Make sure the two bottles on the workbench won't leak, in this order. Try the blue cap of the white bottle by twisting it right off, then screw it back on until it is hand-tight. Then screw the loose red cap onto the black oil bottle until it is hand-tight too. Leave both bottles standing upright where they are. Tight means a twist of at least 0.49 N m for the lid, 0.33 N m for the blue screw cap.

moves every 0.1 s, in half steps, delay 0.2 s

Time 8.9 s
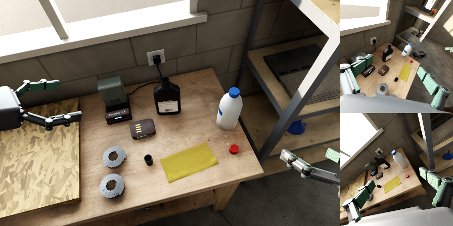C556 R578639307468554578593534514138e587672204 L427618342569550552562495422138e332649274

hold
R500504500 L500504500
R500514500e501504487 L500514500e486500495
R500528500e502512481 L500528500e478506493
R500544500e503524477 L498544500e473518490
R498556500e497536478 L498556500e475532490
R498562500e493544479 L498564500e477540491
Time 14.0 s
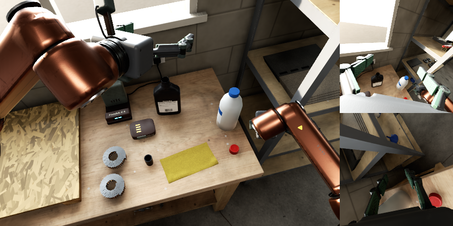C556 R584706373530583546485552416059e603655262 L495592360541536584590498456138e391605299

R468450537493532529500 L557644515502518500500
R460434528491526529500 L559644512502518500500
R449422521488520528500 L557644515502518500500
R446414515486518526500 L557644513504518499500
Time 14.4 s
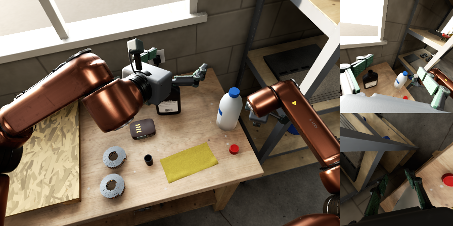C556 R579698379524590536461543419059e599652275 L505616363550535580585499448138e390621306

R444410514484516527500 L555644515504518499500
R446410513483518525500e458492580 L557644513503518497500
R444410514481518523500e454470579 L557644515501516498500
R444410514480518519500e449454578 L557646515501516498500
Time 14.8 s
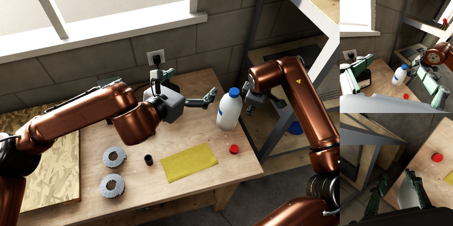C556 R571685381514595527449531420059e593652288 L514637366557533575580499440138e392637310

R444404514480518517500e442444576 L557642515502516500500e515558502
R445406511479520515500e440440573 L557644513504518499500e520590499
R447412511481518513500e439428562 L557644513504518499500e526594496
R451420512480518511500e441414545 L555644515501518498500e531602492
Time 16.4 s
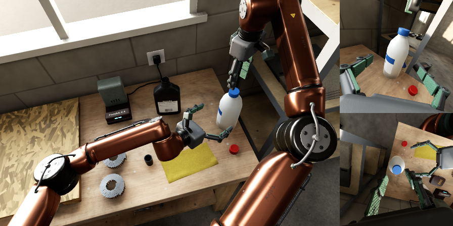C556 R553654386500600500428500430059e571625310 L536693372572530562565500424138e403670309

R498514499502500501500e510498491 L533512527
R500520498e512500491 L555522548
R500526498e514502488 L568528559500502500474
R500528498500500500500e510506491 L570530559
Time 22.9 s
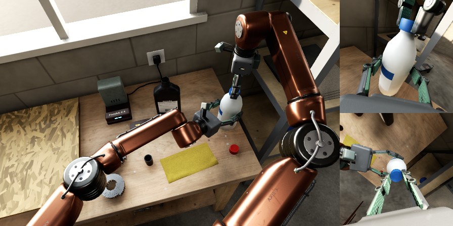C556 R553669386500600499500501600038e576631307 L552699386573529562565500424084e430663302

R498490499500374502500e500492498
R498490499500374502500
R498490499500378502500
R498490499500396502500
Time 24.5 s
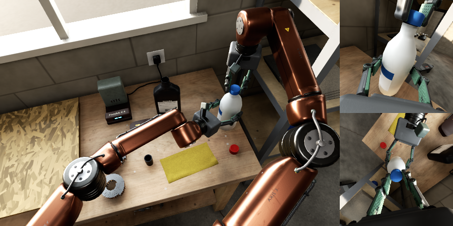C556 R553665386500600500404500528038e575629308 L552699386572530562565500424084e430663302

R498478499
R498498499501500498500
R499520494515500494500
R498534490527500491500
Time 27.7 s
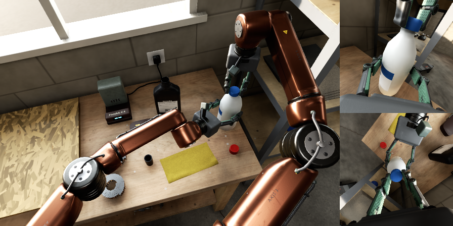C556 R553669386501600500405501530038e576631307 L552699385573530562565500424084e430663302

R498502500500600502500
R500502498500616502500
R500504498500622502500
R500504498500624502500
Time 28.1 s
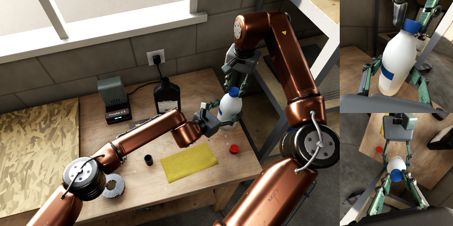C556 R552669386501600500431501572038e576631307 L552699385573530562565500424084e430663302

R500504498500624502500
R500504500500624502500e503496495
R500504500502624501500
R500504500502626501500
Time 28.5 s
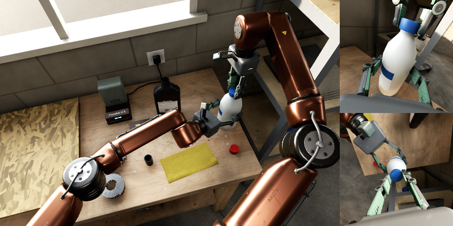C556 R552669385501600499486501599038e576631307 L552699385573530562565500424084e430663302

R500504498502626500500
R500504500502624500500
R498504500502624500500
R500504498502624500500
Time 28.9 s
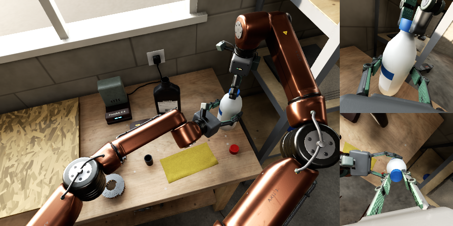C556 R552669385500600499555501583038e576630307 L552699385573529562565500424084e430663302

R500504498502624500500
R500504498501624498500
R500504498500624498500
R500504498500626498500
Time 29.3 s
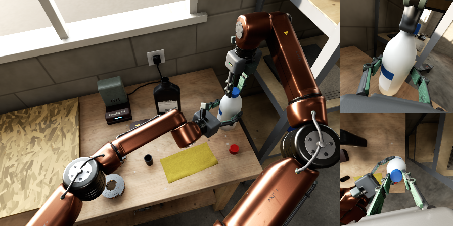C556 R552669386499600500598501518038e576631306 L552699385573529562565500424084e429663302

R500504498500626498500
R500504498500624498500
R498504499498624499500e498490499
R498504499498624499500
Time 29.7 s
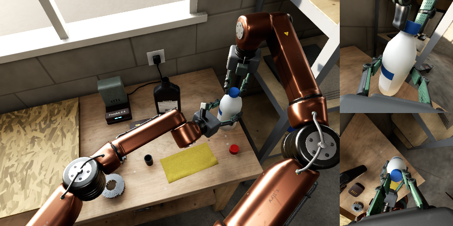C556 R553670386499600501586501448038e577631306 L552699385573529562565500424084e429663302

R498502499498624499500
R498504499498624499500
R500504498498622499500
R498502499498608499500
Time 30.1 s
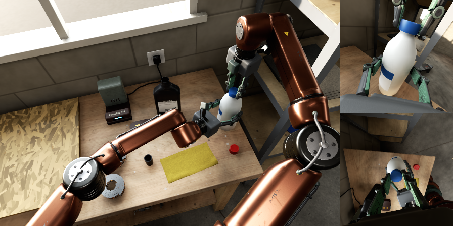C556 R553670386499600501531501405038e577629306 L552699385573530562565500424084e429663302

R498502499498592499500
R498502499498570500500
R500502500498554500500
R500502502498534500500
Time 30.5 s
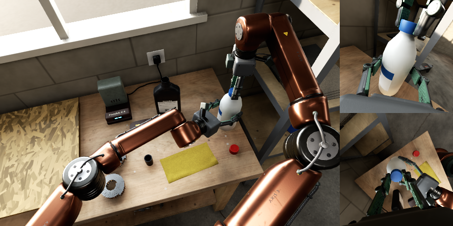C556 R552670385500600501481501402038e577629305 L552699385573530561564499423084e429663303

hold
R500502502
hold
hold
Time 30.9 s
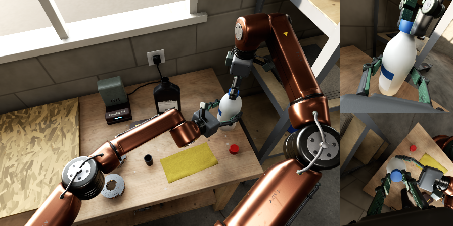C556 R552670385500600501465500406038e577629306 L552699385574530561564499423084e428663303

R500502502498506500520 L503500503502496500522
hold
hold
hold
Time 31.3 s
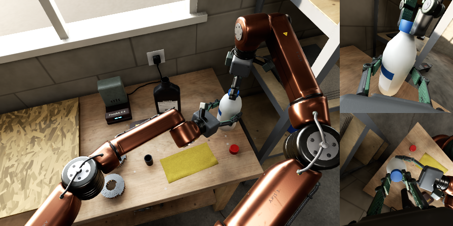C556 R552670385500600500464500407040e577629306 L552699385574530561564500423089e429663303

hold
hold
R500492500 L497498497500500500524
R500480500 L492498492
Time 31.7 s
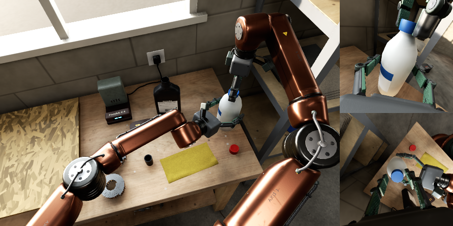C556 R552670385500600500462500407058e576629306 L552699385573529562565500424106e429663302

R499462496502492500500 L479492482
R498444490502478500500 L463484468e432508525
R499440480501454498500 L443476454498498500500e406516529
R501444471503426497500 L428470442
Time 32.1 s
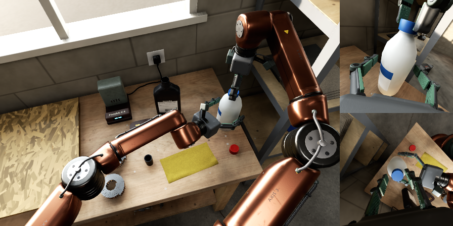C556 R553667385499600500464500407058e576628306 L551699384573529562565500424125e424664304

R503458460503402497500 L417470440497492503500
R504468456505386495500 L414474443495486505500
R505478452503378495503 L416480451494476508508
R505484452502374493503 L417488463490466511500e460502504
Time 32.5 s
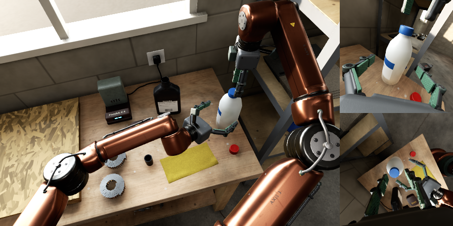C556 R553658381500600502507502400058e578625302 L539694375571531564567499426130e406669308

R505500452501374494500 L418492475486460512500
R505522452501374494500 L419498487486454512500
R504554450499374494500 L418500500486452510500e503474503
R504588450497374495500 L414504517489450507500e508450506
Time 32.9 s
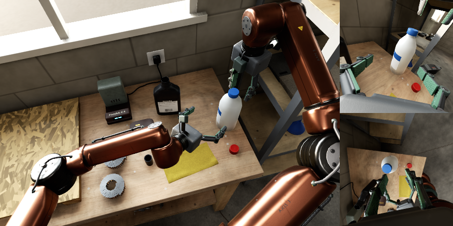C556 R554656373502600505572502430061e584625295 L525692369556538574580500439138e400669309

R504610450495374495500 L408504537493450504500e506424509
R504624448493374498500 L404506554497450503500e510404508
R504630448493374498500 L402506570500452502500e517396504
R504632448494374499500 L403504575502452501500e524398498
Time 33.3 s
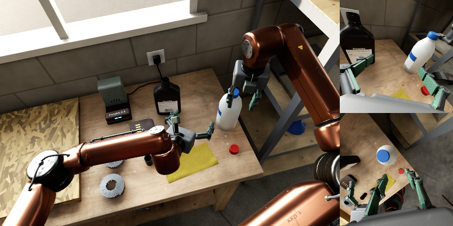C556 R554671364502600505600498496061e590627285 L510693373533543584593499464138e401659310

R504626450494380499500 L409502574502456501500e529408493
R505614452494388501500 L419500565502460500500e529440493
R503592460496408501500 L436500551502470500500
R503568470496434501500 L455502534500478500500
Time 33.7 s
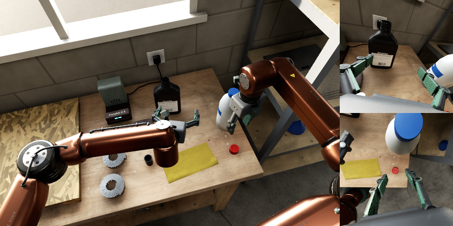C556 R555693356501600502577498563061e594628277 L495694385509542590599500490138e405644310

R500540484498460500500 L474500519500488502500
R500518492
R499504496500492502500 L496498501
hold
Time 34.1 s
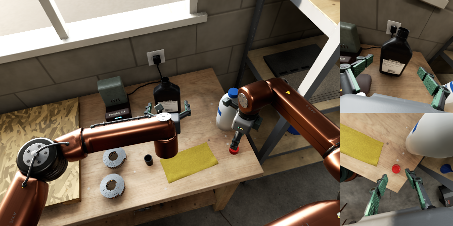C556 R556704351500600500548500587061e595628274 L487694391498542591600500502138e407643309

hold
L500500500
R500502500 L500500502
R500512500 L500504510e506498499
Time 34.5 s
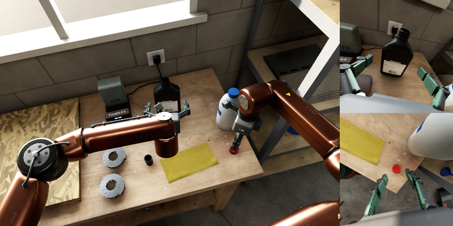C556 R556704351500600500547500588061e595628274 L487694391498541591600500502138e407643309

R500530500500500498500 L499510523e512496497
R500556500 L496520544e522500497
R500578500 L495528563500498498500e526512496
R500582500 L495532571e528522495
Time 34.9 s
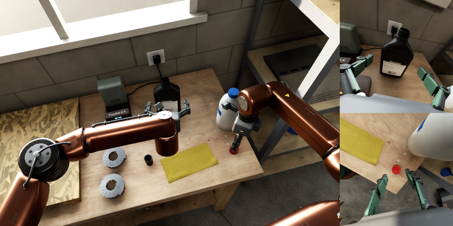C556 R556709351500600500547500588061e595629275 L487695395498541591600500502138e409643309

R498572500 L498530566
R500550498 L497520548
R500530498 L497512530
L498504515
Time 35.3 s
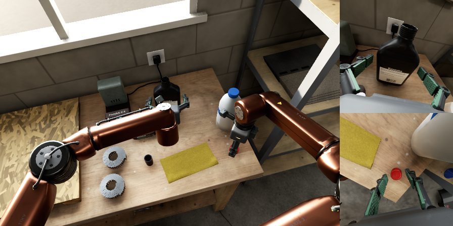C556 R556722351500600500547500588061e595632278 L487701406497542591600500504138e414647308

hold
hold
R498500500500500500467 L500500498500502500464
L500500498
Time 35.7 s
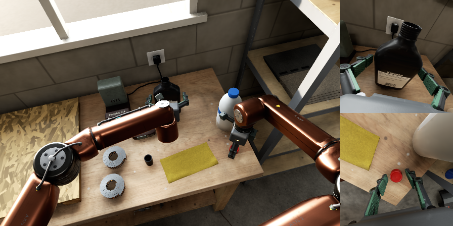C556 R556723351500600500547500588061e595632278 L487701408497542591600500503138e415648308

hold
R500498498
hold
R500498498
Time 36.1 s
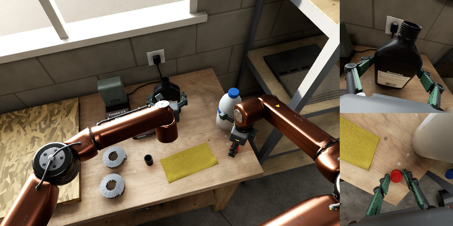C556 R556723351500600500547500588038e595632278 L487701408498542591600500503118e414648308

hold
hold
hold
hold
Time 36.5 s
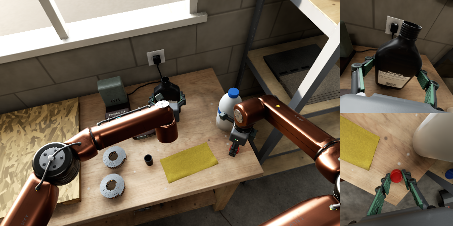C556 R556723351500600500547500588038e595632278 L487701408498542591600500503113e414648308

R500498500
R500490500
R500478500
R498458500
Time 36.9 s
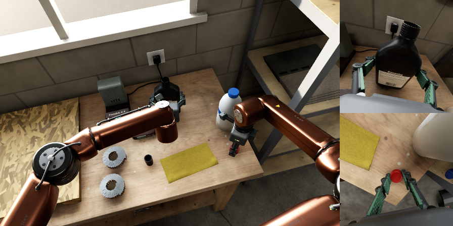C556 R556723351500600500547500588037e595632278 L487701408498542591600500503111e414648308

R498440500
R498428500
R500426498
R500440498
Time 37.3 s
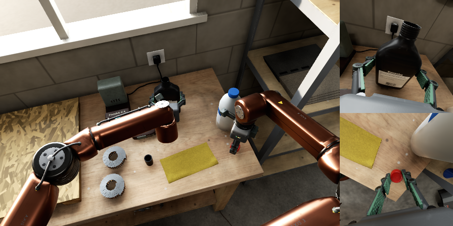C556 R556714351500600500547500588037e595630276 L487701408498542591600500503111e414648308

R500456498
R500476500
hold
hold
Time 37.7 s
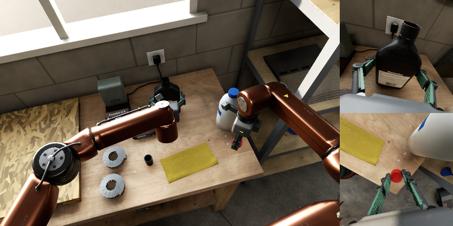C556 R556706351500600500547500588037e595628275 L487701408498542591600500503111e414648308

hold
R491492504500496500500
R480480509500488500500
R459458518500476500500
R441438529500464500500
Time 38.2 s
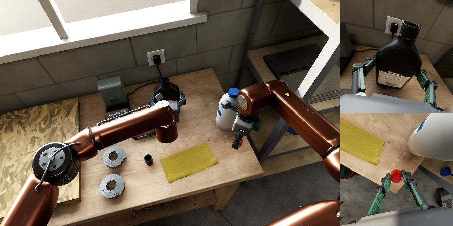C556 R555705352500600500546500589037e595629276 L487701408498542591600500503111e414648308

R419418540500452500500e473508566
R407406548500444500500
R398400556500440500500
R398402564500440500500
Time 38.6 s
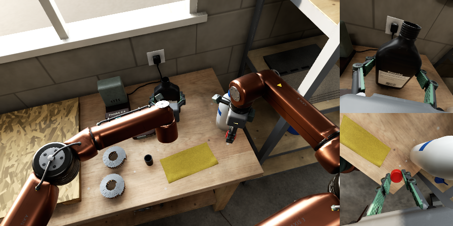C556 R543692358500600500521500598037e591630285 L487701408498542591600500503111e414648308

R401410576500442500500
R402418588502444500500
R404424596502446500500
R403426600502446500500e385478600
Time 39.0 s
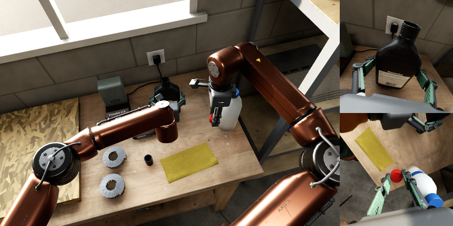C556 R529678368500600499491501600037e579631304 L487701408498542591600500503111e414648308

R403428600502446500500e376462588
R401432601502446500500e363452579
R399440599504444499500e353458573
R394450598504440499500
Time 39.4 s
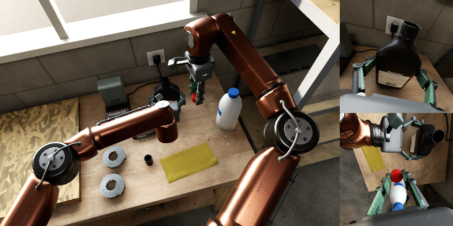C556 R510665387499600498456501590037e558627321 L487701408498542591600500503111e414648308

R398468587504440499500
R405484575504444499500
R429504555504458499500
R452516539504470499500
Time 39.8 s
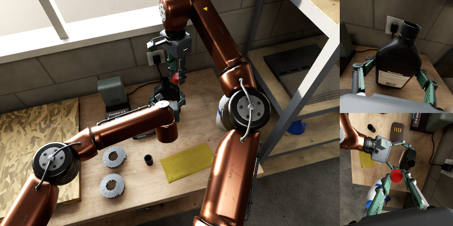C556 R495658401500600498431501573037e531622331 L487701408498542591600500503111e414648308

R477522522
R492520510
hold
hold
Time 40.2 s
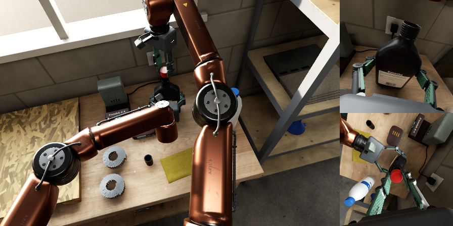C556 R487660407500600500420500560037e522622333 L487701408498542591600500503111e414648308

hold
R499512494513500503500
R497522488526500504500
R500528484531498507500
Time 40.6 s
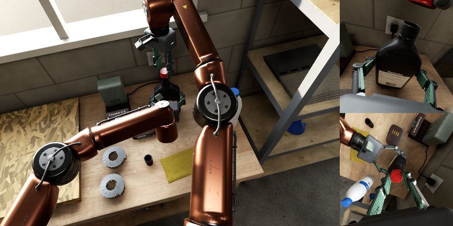C556 R487661407500600500420500560037e524623333 L487701408498542591600500503111e414648308

R501526485527498508500
R498520492518500506500
R498514499
R499508504
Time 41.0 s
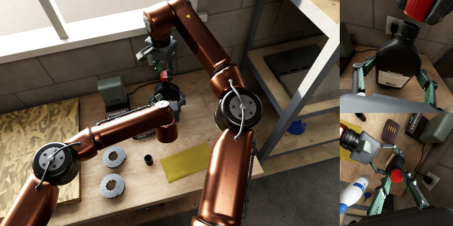C556 R487666405497599517420488558037e541626329 L487701408498542591600500503111e414648308

R498504509
R499502511496500499500
R497502511491500498500
R498504509485500498500
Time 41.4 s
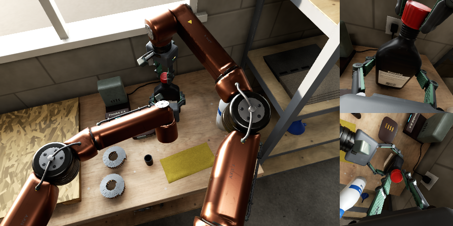C556 R487667406497598518420486559037e541627329 L487701408498542591600500503111e414648308

R498506509481500497500
R498508507478500495500
R499508502478500495500
R498506499484500496500
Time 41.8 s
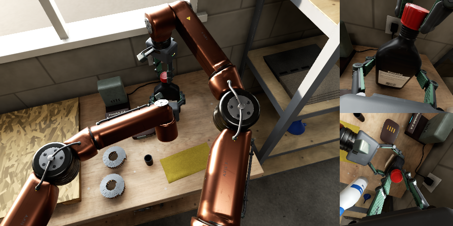C556 R487668407498600507420494560037e532627332 L487701408498543590600500503111e414648308

R499504496
R501500496
hold
hold
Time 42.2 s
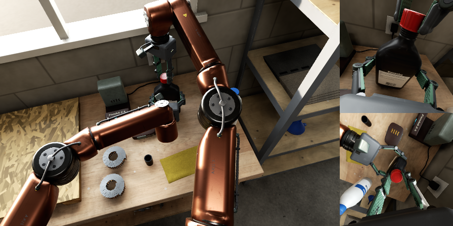C556 R486669407500600500420500560037e526627333 L487701408498542591600500503111e414648308

hold
R498508499
R498514499
R500518500
